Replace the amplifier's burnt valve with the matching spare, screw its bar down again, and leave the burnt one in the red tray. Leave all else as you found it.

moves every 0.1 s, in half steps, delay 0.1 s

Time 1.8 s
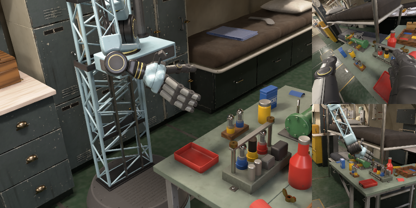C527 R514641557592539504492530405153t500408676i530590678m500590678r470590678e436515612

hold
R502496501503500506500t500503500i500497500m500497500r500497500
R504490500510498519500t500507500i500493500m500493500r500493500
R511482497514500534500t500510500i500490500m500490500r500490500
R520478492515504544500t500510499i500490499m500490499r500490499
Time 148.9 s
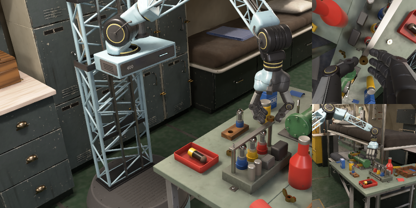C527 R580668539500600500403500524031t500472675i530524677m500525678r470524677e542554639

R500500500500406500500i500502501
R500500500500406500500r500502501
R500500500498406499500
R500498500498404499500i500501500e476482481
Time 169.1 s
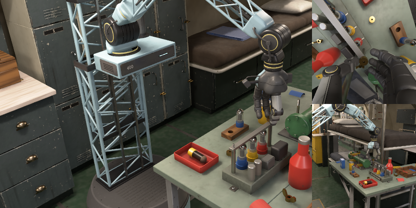C527 R580669539499600500492500600026t500474676i530524678m500523678r470523678e502542602

R502500501501578498500t500504499i500501500m500499500r500501500
R502500501500596500500t500505498i500500499m500499499r500499499
R502500501500600500500t500506498i500499499m500498499
R497500501502602501500t500508498i500498500
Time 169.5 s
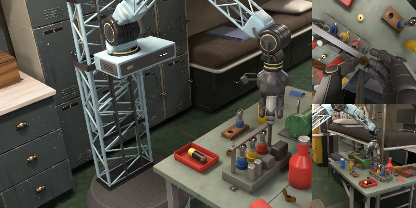C527 R582669538501600500544500590025t500474676i530523677m500522678r470522677e507541607

R490500506502604501500t500509497m500498500r500498500
R485502515504606502500t500509497i500498500m500498500e536498535
R483500523505608503500t500508497m500498499r500498500
R500500509504606502500m500495499r500498500
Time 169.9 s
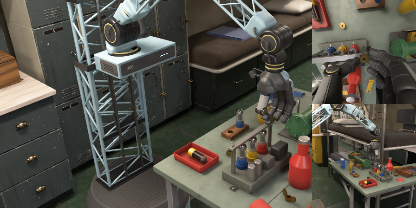C527 R580669538501600499593499538021t500478675i530522677m500523678r470520677e513541613

R504502502502604501500i500499500
R503500504500602500500
R504500505500600500500
R505502503502600501500
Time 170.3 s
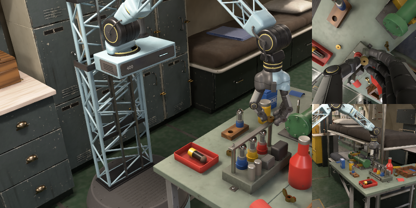C527 R580669539500600500597500475021t500478675i530521677m500522678r470519677e518541617

R504500502502598501500
R504500502500598500500e533510531
R502500501500598500500
R502500501500598500500
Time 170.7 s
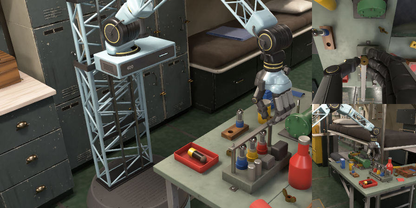C527 R580669539500600500557500418021t500478675i530521677m500522678r470519677e524543622

R502500501500598500500i500499499m500494498
R502500501500598500500
R502502501500598500500i500499500e532518528
R500502500500596500500
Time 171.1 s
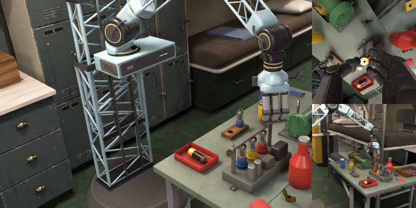C527 R580669539500600500483500402021t500478675i530520677m500523678r470519677e531546629

R500500500500596500500
R498500499500598500500t500506499
R498500499500598500500
R498500499500598500500e530524525
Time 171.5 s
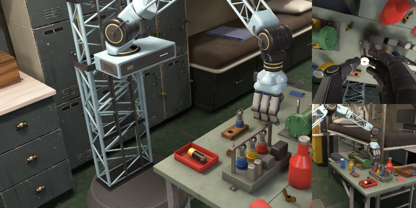C527 R580669539500600500430500429021t500479675i530519677m500523678r470519677e535549633

R498502499500596500500
R497502501502596501500t500505498i500501500m500495498
R497500501502594501500t500503499m500495499r500501500
R497502501500594500500i500502500m500496499
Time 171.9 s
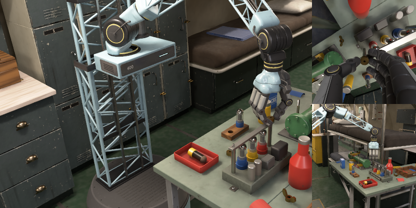C527 R580669539500600500400500498021t500478676i530520677m500522678r470519677e542555638

R497502501500594500500i500501500m500496499e527526521
R497502501500594500500t500505498
R497504501502594501500t500507498i500499500m500495499r500499500e542554531
R496502500502590501500e555580541
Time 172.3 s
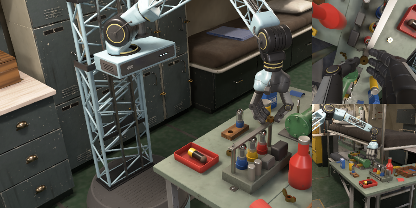C527 R580669539500600500420500561021t500477676i530521677m500522678r470520677e548561643

R497502501502562501500t500508498i500498500e546570533
R497502501500528500500i500499500
Rt500506498
Rt500505498i500501500r500501500
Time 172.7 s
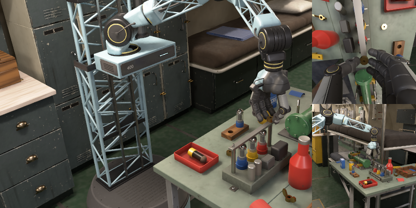C527 R580669539500600500448500585021t500478676i530519677m500522678r470519677e554570647

Rt500504499m500497499
R496500503502496501500t500502499m500499499
R496500503502492501500t500501500i500499500m500501500r500499500
R497500501500466500500t500500499i500501500r500501500
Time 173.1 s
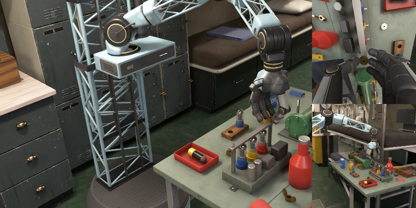C527 R580669539500600500448500585022t500477676i530520677m500522678r470519677e554570647

R497498501500434500500t500500499m500501500e478466486
R497498501500412500500t500499500i500502500m500502500r500502500e456436468
R498496499500406500500t500498500i500503500m500503500r500503500e451432465
R500496500498406499500t500497500i500504500m500504500r500504500
